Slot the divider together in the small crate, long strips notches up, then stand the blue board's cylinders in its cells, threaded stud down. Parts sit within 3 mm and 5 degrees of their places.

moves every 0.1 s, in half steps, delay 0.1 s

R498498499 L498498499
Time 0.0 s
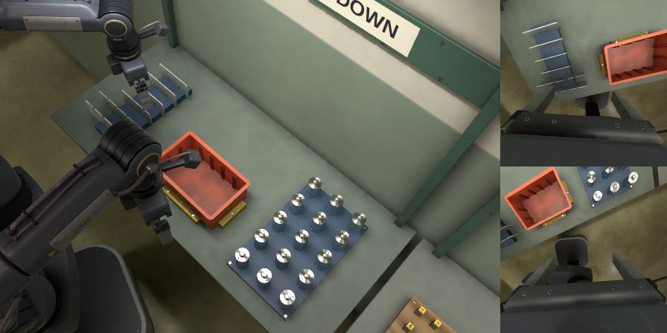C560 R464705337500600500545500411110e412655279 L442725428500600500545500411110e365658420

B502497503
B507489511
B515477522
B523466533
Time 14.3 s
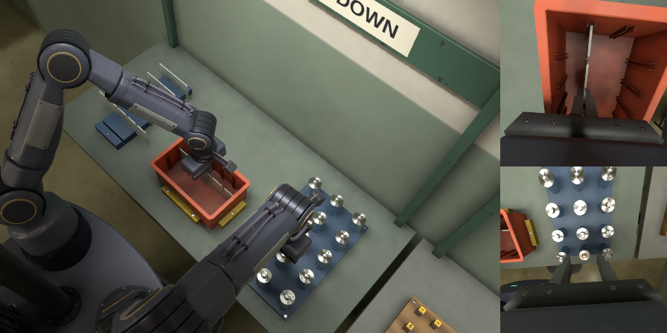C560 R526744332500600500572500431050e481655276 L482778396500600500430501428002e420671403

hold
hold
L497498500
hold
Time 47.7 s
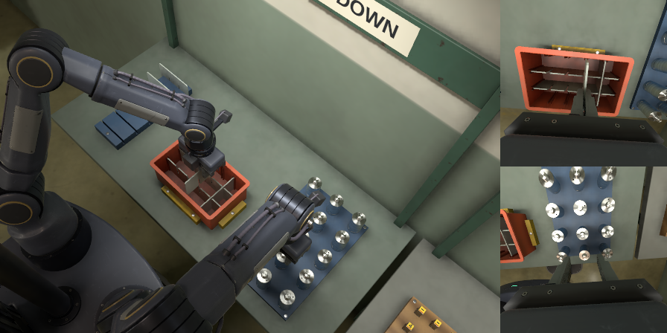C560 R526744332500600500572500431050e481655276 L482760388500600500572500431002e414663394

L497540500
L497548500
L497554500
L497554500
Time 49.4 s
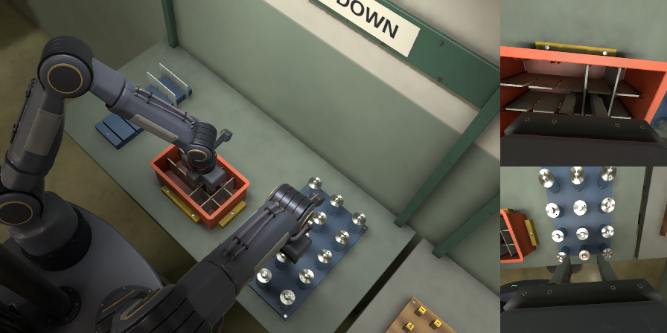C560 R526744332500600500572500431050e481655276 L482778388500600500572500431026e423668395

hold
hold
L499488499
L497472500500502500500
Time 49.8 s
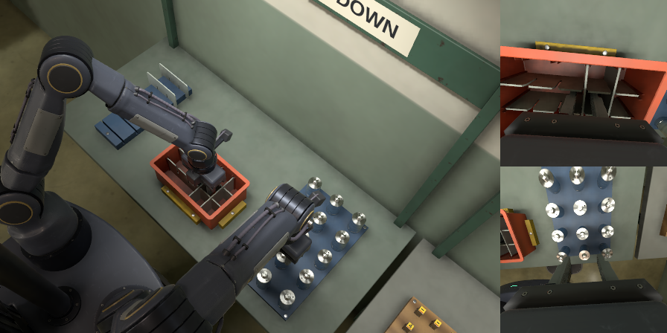C560 R526744332500600500572500431050e481655276 L482778388500600500572500431026e423668395

L497446503500506500500
L496428507500512500500
L491428514500522500500
L485440525500532500500
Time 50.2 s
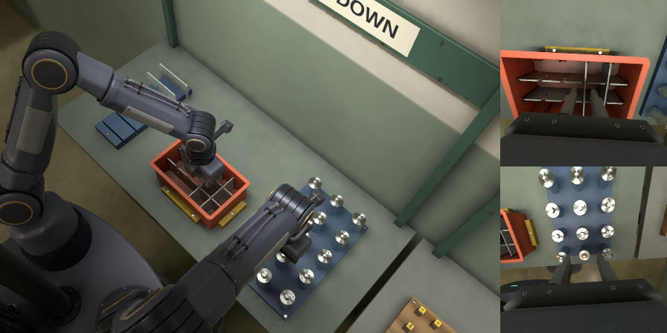C560 R526744332500600500572500431050e481655276 L482765390500600500566500425026e416664395

L478460543500538500500
L472480557500538500500
L467494567500538500500
L463500571500538500500e464510537
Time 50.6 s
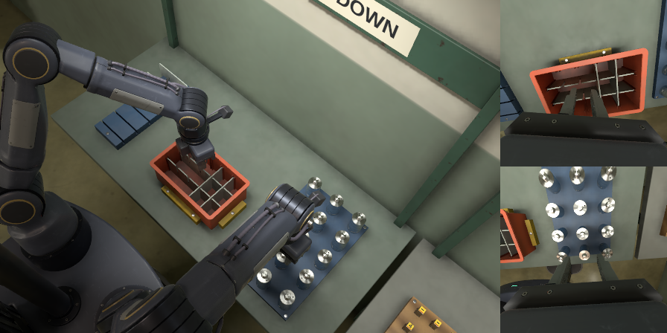C560 R526744332500600500572500431050e481655276 L477760401500600500543500410026e408663400

L463502574500538500500
L463504574500538500500
L464502575500538500500
L464502573500538500500
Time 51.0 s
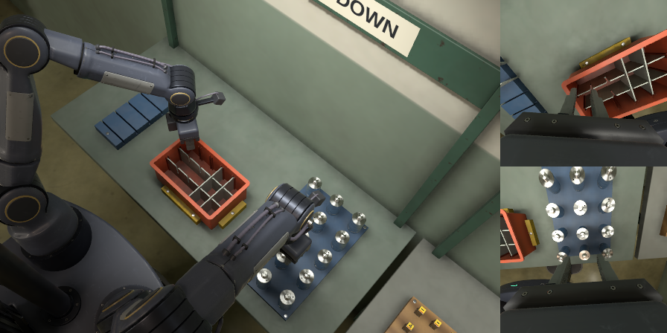C560 R526744333500600500572500431050e481655276 L469761416500600500517500402026e400665407

L466502574500538500500
L463502574501540501500
L463502574501538501500
L464502573501538499500
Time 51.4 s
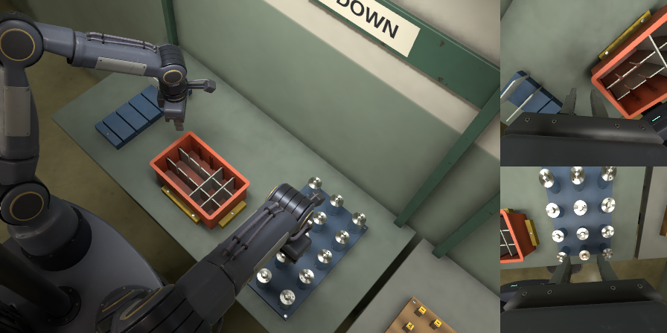C560 R526744333500600500572500431050e481655276 L463761430500600500493500400026e396667411

L466502574501538499500
L464502575500540500500
L464502573500538500500
L463504574500538500500
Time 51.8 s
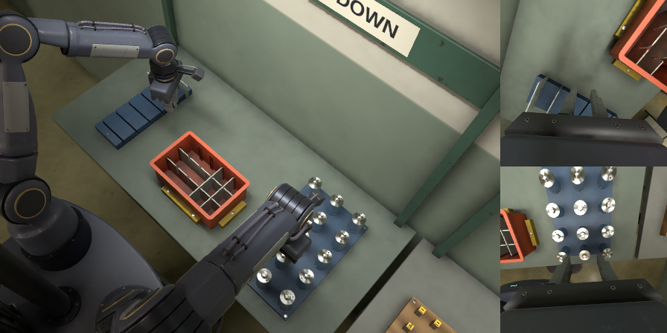C560 R526744333500600500572500431050e481655276 L456762445500600500467500406026e391670416

L463502574500538500500
L466502571500538500500
L469502569501536499500
L472502560503532500500
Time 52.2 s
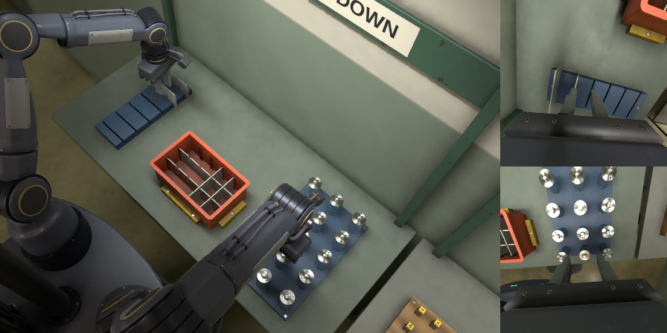C560 R526744333500600500572500431050e481655276 L449763462500600499440500420026e387676422

L476500545501524501500
L485500525500514500500
L494498511
L497498503501502499500
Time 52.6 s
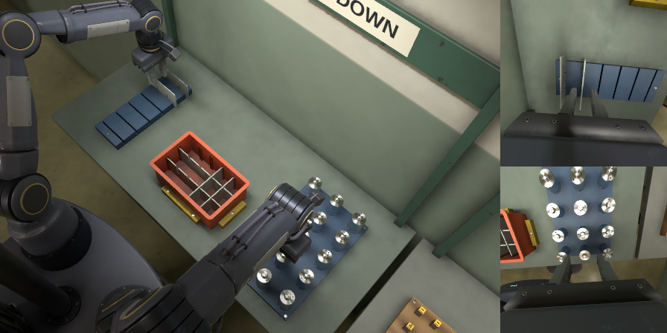C560 R526744333500600500572500431050e481655276 L445763469500600500431500428026e386678424

hold
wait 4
L500498497
hold
hold
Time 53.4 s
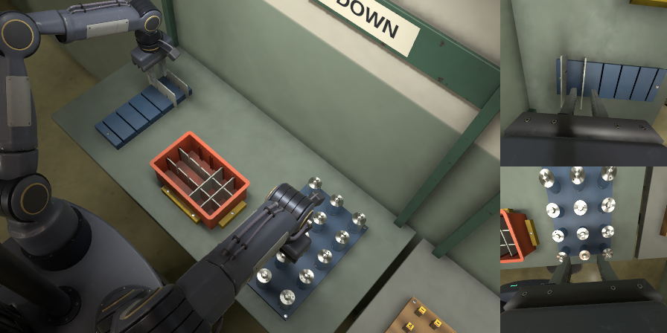C560 R526744333500600500572500431050e481655276 L445763469500600500431500428026e386678424

hold
L499514499
L500530500
L500550500
L501560499
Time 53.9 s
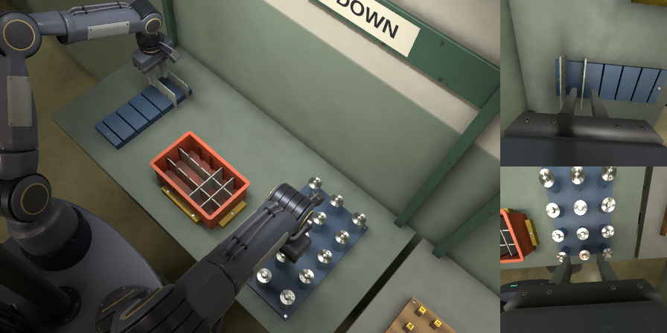C560 R526744333500600500572500431050e481655276 L446767469500600500431500428026e387680426

L500554497
L499538499
L499520499
hold
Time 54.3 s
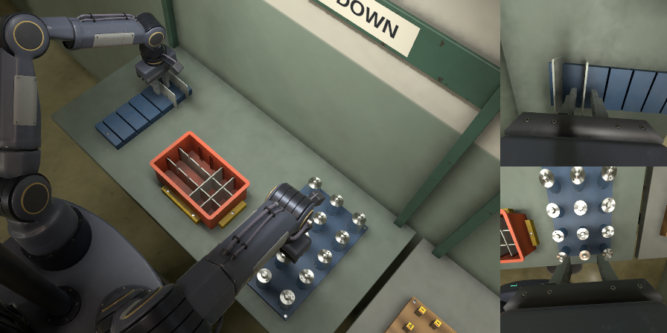C560 R526744333500600500572500431050e481655276 L446776469500600500431500428026e388683428

hold
L499498499500500500474
hold
L499498499
hold
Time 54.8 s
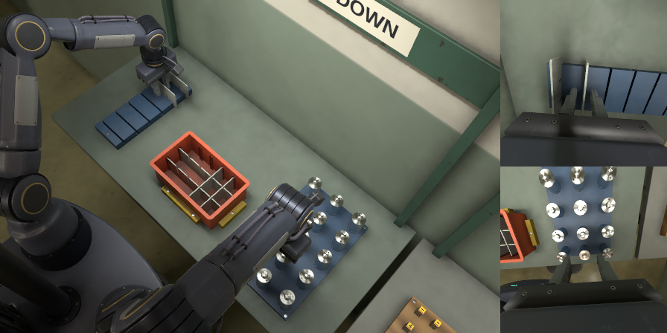C560 R526744333500600500572500431050e481655276 L446778469500600500431500428012e389683428

hold
hold
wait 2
L499486499
L500470497
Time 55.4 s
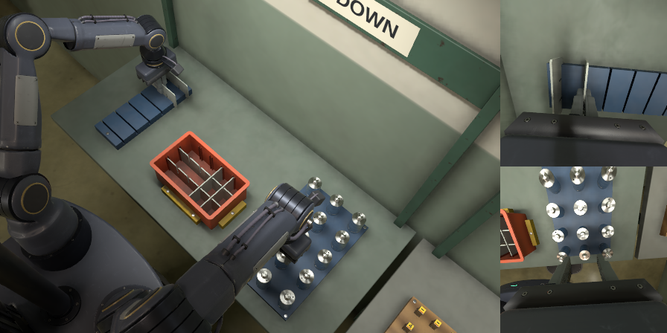C560 R526744333500600500572500431050e481655276 L446777469500600500431500428002e388683428

L502442493500494500500
L505420487500484500500
L506404480500474500500e492466472
L508402473500466500500e492464469
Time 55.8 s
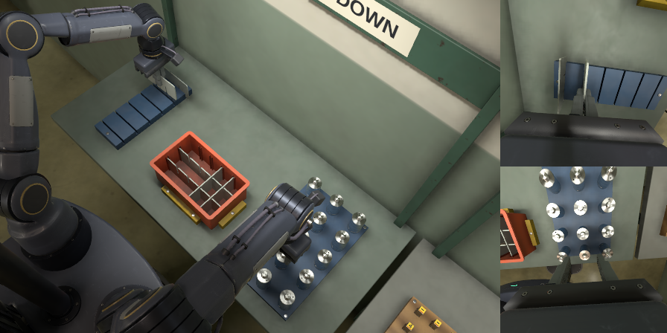C560 R526744333500600500572500431050e481655276 L447762467500600500438500421002e387677423

L514418462500464500500
L517442451499462501500
L521466438499462501500
L524484433500462500500
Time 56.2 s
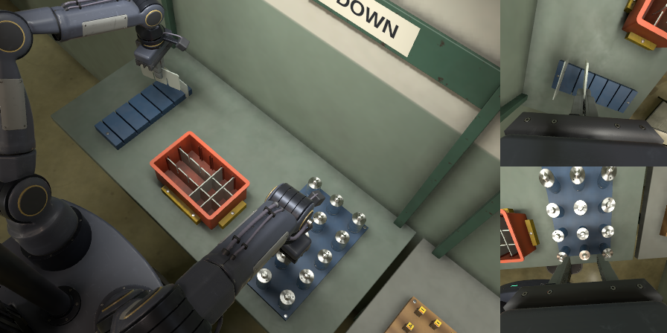C560 R526744333500600500572500431050e481655276 L450749458500600500462500408002e387670416

L526496431500462500500
L527498430500462500500
L524498430500462500500
L526498429500462500500
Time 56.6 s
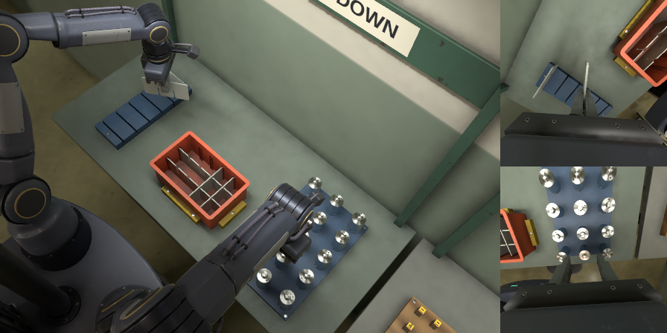C560 R526744333500600500572500431050e481655276 L456749444500600500488500401002e388666411

L524498430500462500500
L526498431499462499500
L526498431499462499500
L526498429500462500500
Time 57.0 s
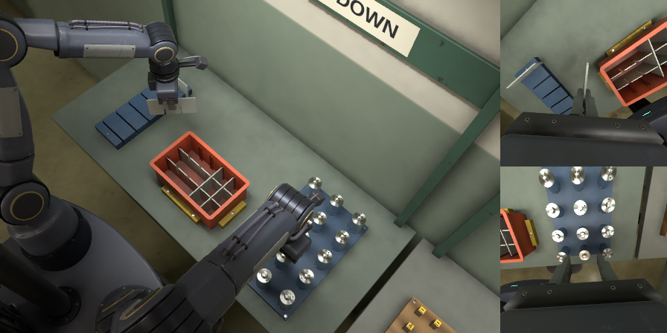C560 R526744333500600500572500431050e481655276 L461749429500600500515500401002e391663407

L526498429500462500500
L526498429500460500500
L526498431499462499500
L526498429499462499500
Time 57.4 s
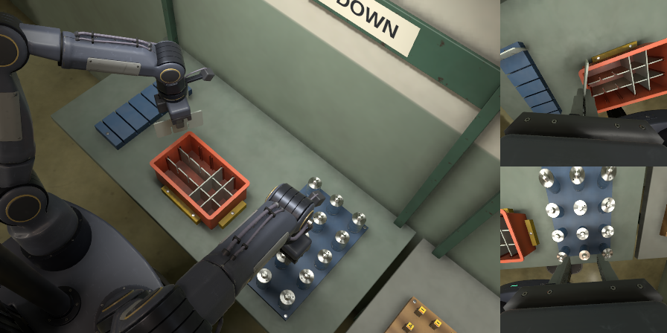C560 R526744333500600500572500431050e481655276 L467749415500600500541500409002e395661402

L524498430500462500500
L524500430500462500500
L523512434500464500500
L521522444499468499500
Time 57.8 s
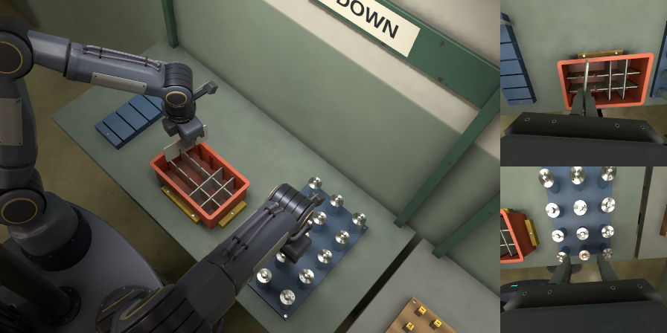C560 R526744332500600500572500431050e481655276 L472749403500600500561500421002e399660399

L514530462499478499500
L506526480500488500500
L500516492
hold
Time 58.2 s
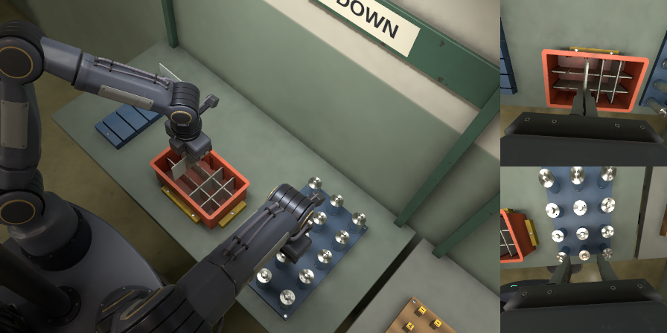C560 R526744332500600500572500431050e481655276 L474755395500600500572500430002e404661397

hold
L497498500
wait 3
L496500501
hold
hold
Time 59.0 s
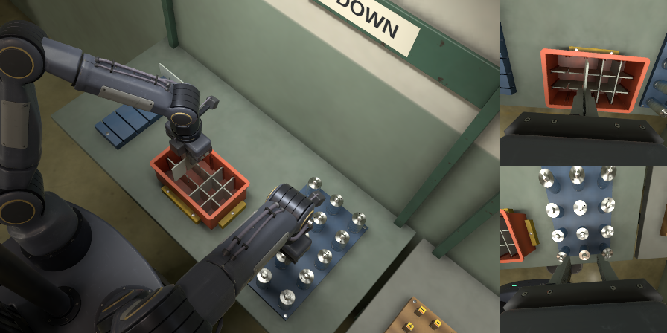C560 R526744332500600500572500431050e481655276 L474755396500600500572500430002e404661397

hold
L499508499
L499520499
L499530501
L499534501e514512514
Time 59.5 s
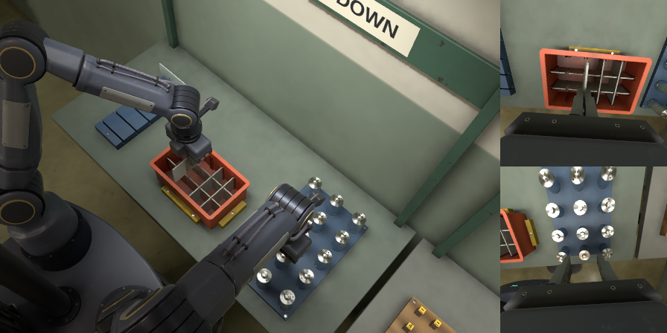C560 R526744332500600500572500431050e481655276 L474757396500600500572500430002e405661397

L497538500
L499540499
L497546500
L497552500
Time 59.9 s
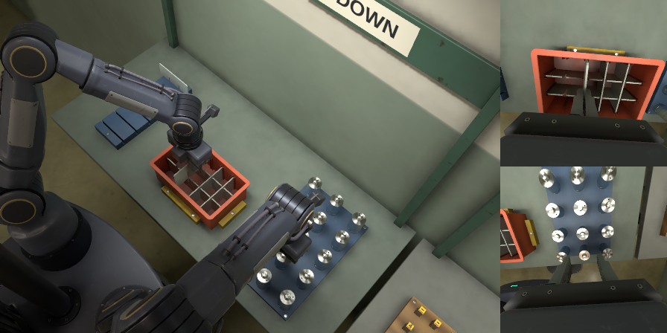C560 R526744332500600500572500431050e481655276 L474766396500600500572500430002e410664400

L497552500
L497548500
L497534500
L499520499
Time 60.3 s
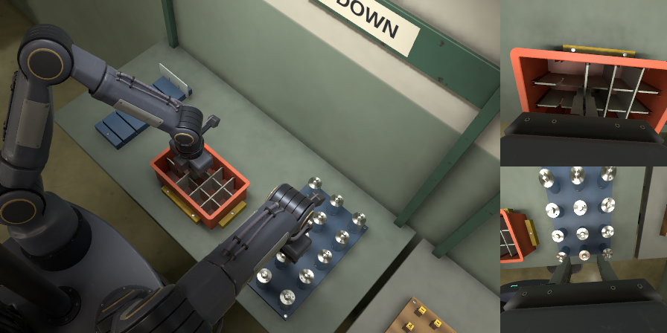C560 R526744332500600500572500431050e481655276 L474776396500600500572500430002e415667401

L499510499
hold
L497500500
hold
L497500500500498500524
hold
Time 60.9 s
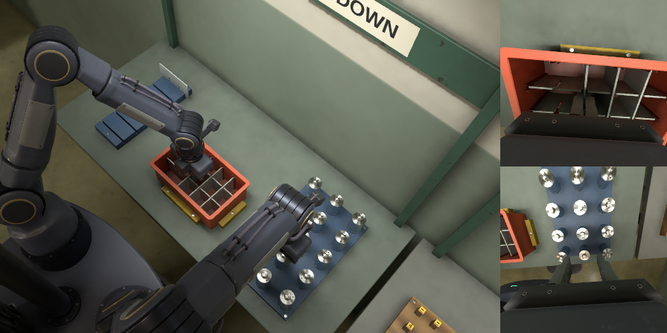C560 R526744332500600500572500431050e481655276 L474778396500600500572500430002e416668401

hold
hold
hold
hold
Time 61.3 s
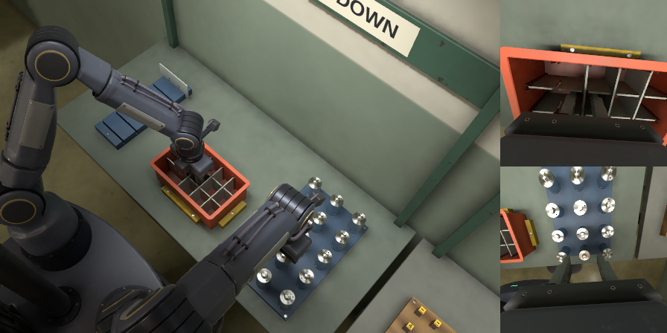C560 R526744332500600500572500431050e481655276 L474778396500600500572500431026e416668401

hold
hold
L497486500
L497470500500502500500
L497446503500506500500
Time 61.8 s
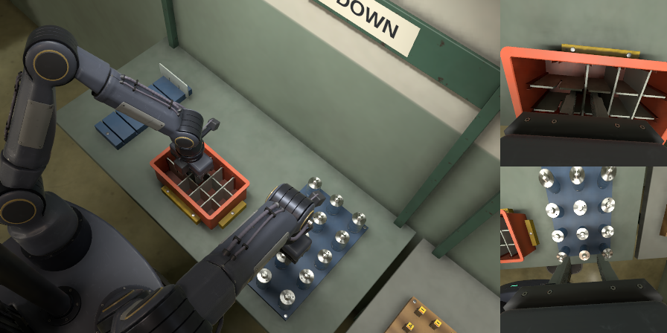C560 R526744332500600500572500431050e481655276 L474776396500600500572500431026e414667401

L497432506500512500500
L495428515500522500500
L491438525500532500500
L486460544500538500500
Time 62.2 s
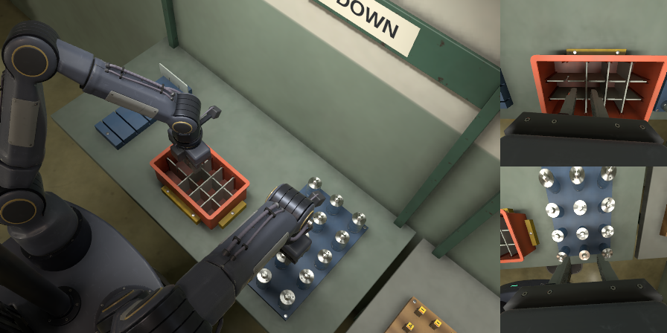C560 R526744332500600500572500431050e481655276 L474762399500600500561500421026e406663401

L482480559500540500500
L481496570500538500500
L480502574500538500500
L480502574500538500500
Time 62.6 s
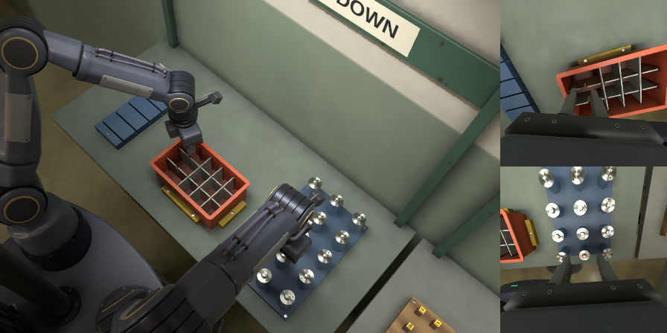C560 R526744333500600500572500431050e481655276 L470760413500600500537500407026e401665406

L478502573500538500500
L477502574500538500500
L478504576500538500500
L480502574501538499500
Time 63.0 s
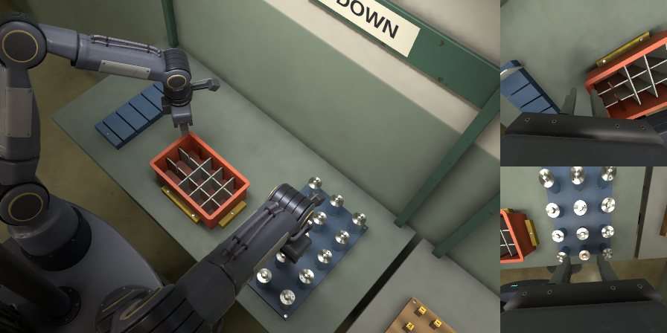C560 R526744333500600500572500431050e481655276 L466761428500600499511500401026e398668411

L481502573501538499500
L478502576500540500500
L478502576500540500500
L478502573500538500500e489528532
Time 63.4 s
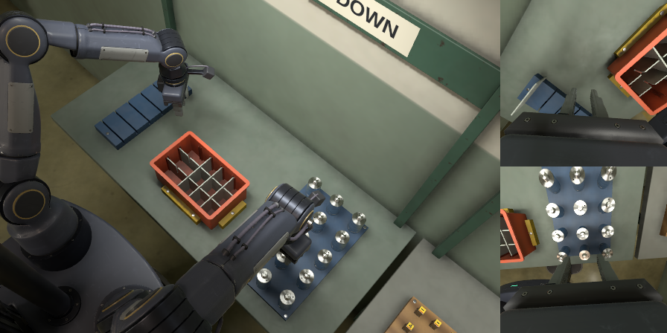C560 R526744333500600500572500431050e481655276 L462761444500600499483499401026e395672417

L480502574503538500500e489530532
L478504576503538500500
L480502574501538499500
L480502574500538500500
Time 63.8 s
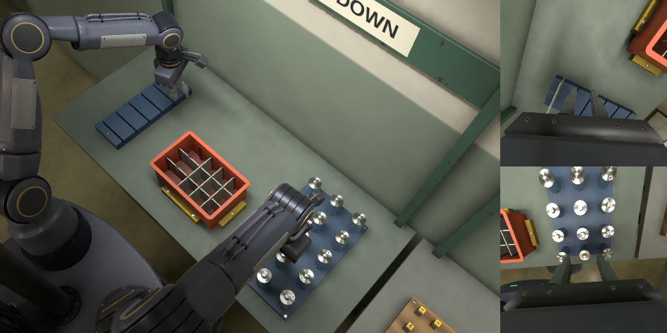C560 R526744333500600500572500431050e481655276 L458762460500600500457500410026e393678424

L480502572500538500500
L480502569500536500500
L483500560500532500500
L488500545501522499500
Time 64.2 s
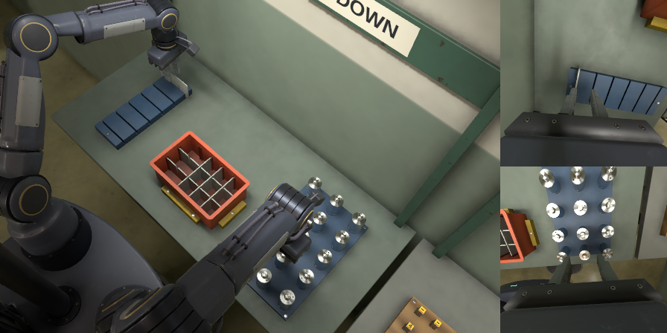C560 R526744333500600500572500431050e481655276 L455763474500600499436499423026e393685429

L491500528501514499500
L494500511
L497498503501502501500
hold
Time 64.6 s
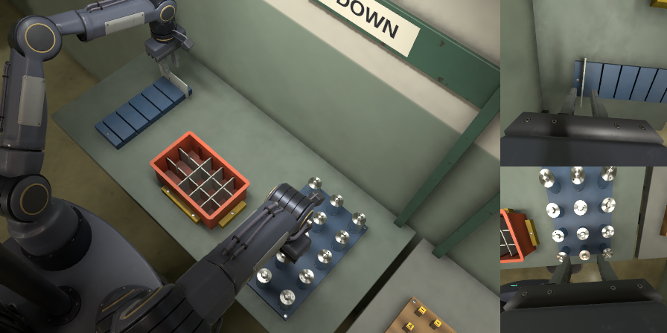C560 R525744333500600500572500431050e481655276 L453763478500600500431500428026e394687430

hold
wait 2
L500498497
L502498496
hold
